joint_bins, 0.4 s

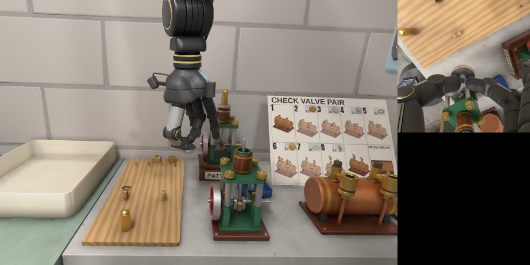R joints -64 48 -12 110 14 21 53, 447 502 182, 9 0 -100, 98 -17 9, 6, tips 0 -17 158, 30 97 176, 0 13 160, -30 95 176. Torso joints 775. Base. Camera -63 310 376, 91 29 -29, 32 -95 4

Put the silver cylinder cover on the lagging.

140 96 127 166 123 120 114 0 128 128 128 128 128 128 128 128 128 128 128 128 128 128 128 128
